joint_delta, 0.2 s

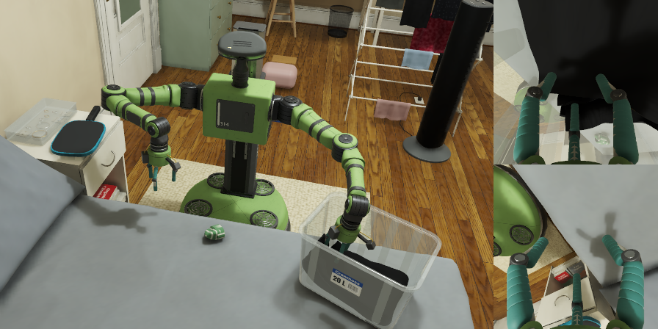R joints 104 58 -99 122 -87 86 -28, 421 -220 154, 9 0 -100, 100 2 9, 90. L joints 88 53 -98 49 102 -86 -90, 535 458 70, -6 -12 -99, 99 8 -7, 70. Torso joints 375. Camera 1692 280 1222, -80 -11 -58, -18 98 6

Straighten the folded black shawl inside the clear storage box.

L489496498496489520500496
